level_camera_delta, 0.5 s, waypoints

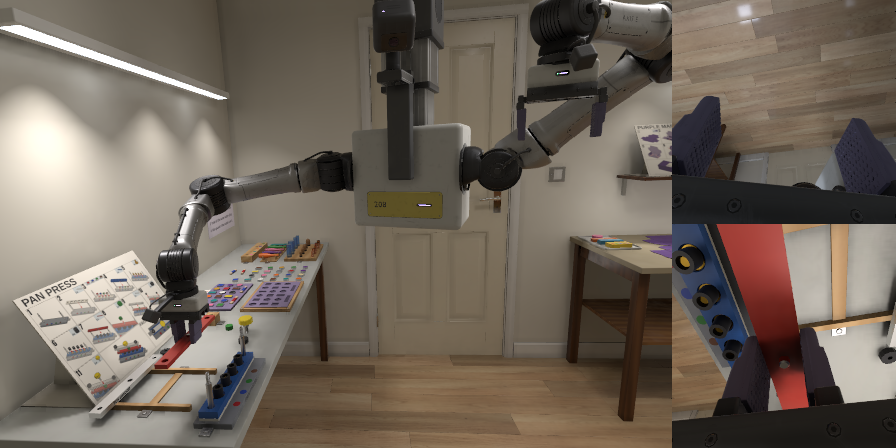R -368 408 810, 0 100 0, -100 0 9, 28. L 366 -14 631, 0 100 0, -90 0 44, 94. Base. Camera 1333, -1 19 98, 100 5 0

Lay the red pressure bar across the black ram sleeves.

R586490491500500499491 L500500500 B500500500
